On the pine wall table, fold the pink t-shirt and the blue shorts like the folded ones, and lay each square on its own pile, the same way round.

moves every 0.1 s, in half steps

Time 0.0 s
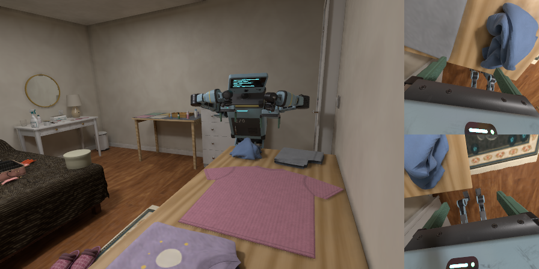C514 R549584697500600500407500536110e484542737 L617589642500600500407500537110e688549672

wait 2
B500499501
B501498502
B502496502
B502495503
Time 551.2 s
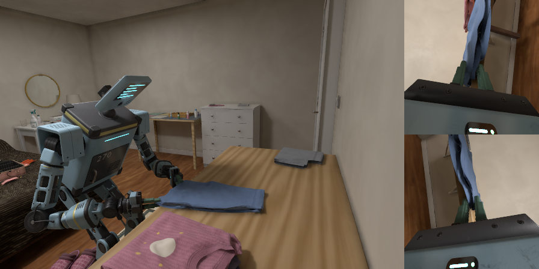C514 R445638482599503517503400499014e314644467 L466638527547503412497600502019e398645639

R500496500500500500493 L502496499500500500491
R502496499500500500495 L500496500500500500491
R502496499500500500495 L500496500500500500495
R500496500
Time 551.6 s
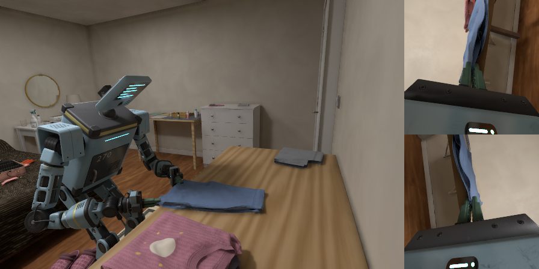C514 R445637482599503517503400498005e314644467 L466637527547503412497600502005e398645639

hold
hold
R500500500500500500490
L500500500500500500490
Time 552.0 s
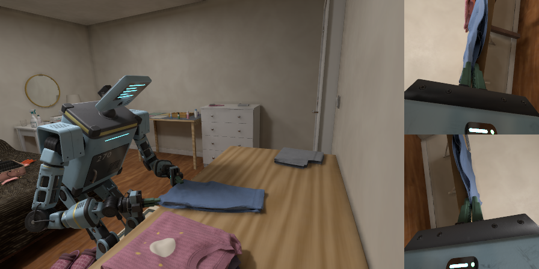C514 R445636482599503517503400498005e314644467 L466637527547503412497600502005e398645639

hold
hold
R502494499501500504500 L502494499501500504500
R502488499505500509500 L502488499504500509500
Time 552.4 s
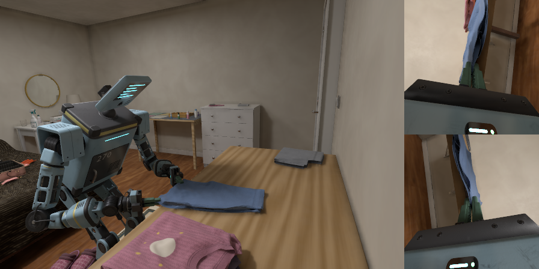C514 R445636482598505517505400498005e314644468 L467636527547505412495600503005e398646638

R502484499507500512500 L502484499505500513500
R500482500508500514500 L500482500508500514500
R501480497506500517500 L502478499508500516500
R501476497509500518500 L502476499509500518500
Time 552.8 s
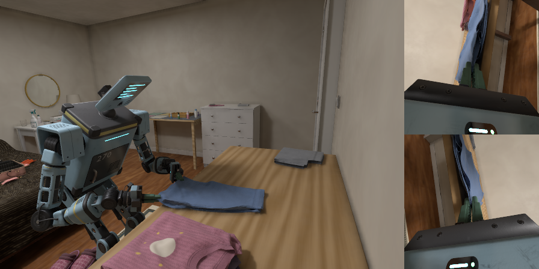C514 R445632482597515518516402492005e317646472 L467632526545515412484598508005e397647633

R502472499509500518500 L501472497509500518500
R502470499510500520500 L502468499510500520500
R502466499510500522500 L502466499510500522500
R502462499511500524500e554500486 L504462499511500524500
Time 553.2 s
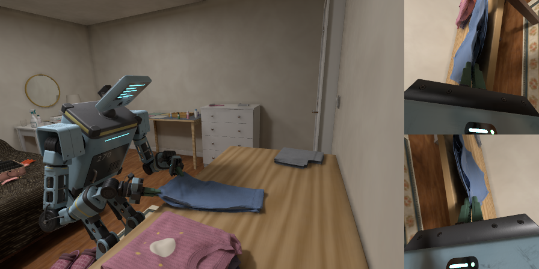C514 R446625482594528520531406485005e325647473 L467625526542528414469594515005e401648626

R504458499511500524500e562494476 L504456499511500524500
R503454497511500524500e569488473 L504452499513500523500
R503446497511500524500e577482471 L502448499513500523500
R504442499511500524500e586476467 L504442500511498524500
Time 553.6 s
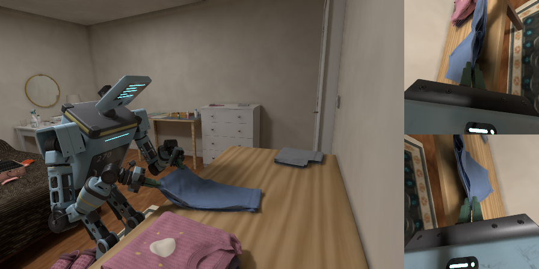C514 R446614482588542522546414477005e339645467 L468614526536542417453585523005e413646617

R506438498511500524500e593466464 L506436500511498524500
R507434495512500525500 L506432498514500525500
R507430495512500525500 L506430498514500525500e594440449
R506426498512500525500e594432455 L506426498512500525500e599426468
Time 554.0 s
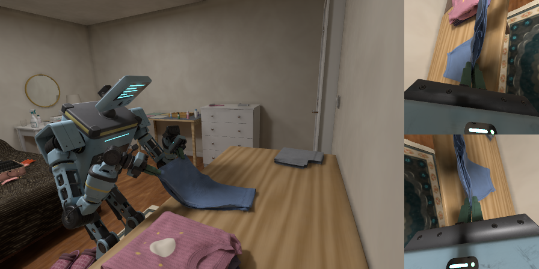C514 R448599481579555527561426470005e360636460 L469600525528555421439573530005e431636605

R504424499513500527500e579414438 L504424499512500525500e601412485
R501424497512500525500e563404431 L502424499512500525500e596404493
R499426498510500520500e546406435 L501424502510500520500e582406501
R498426501507500512500e532408443 L499424503507500512500e567410508
